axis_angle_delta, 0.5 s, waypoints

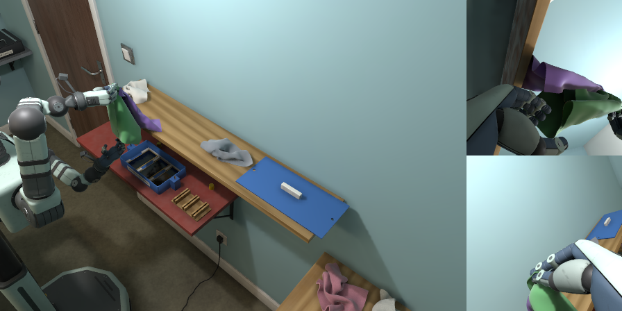R 474 -45 1381, 90 41 -12, 42 -91 1, 0, tips 14 43 104, 20 47 107, 4 36 104, -10 38 103. L 422 -19 1124, -6 -39 92, -99 15 0, 37, tips 13 -15 104, 17 -64 105, 3 -64 106, -11 -65 102. Base. Camera -49 -1132 2116, 53 50 -69, 69 -72 1

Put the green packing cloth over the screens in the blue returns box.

right position: 0.0 0.0 0.0; rotation: 0.56 -0.48 -0.68 0.1; thumb: 0.3 3.0 -1.9; index: -0.5 -2.6 -1.2; middle: 0.1 -0.7 -0.5; ring: 0.0 0.1 0.0
left position: -0.3 -0.8 4.0; rotation: 0.73 -0.13 0.67 4.2; gripper: 3.7; thumb: 0.0 0.0 0.0; index: 0.0 0.0 0.0; middle: 0.0 0.1 0.0; ring: 0.0 0.0 0.0
base: 0.0 0.0 0.0
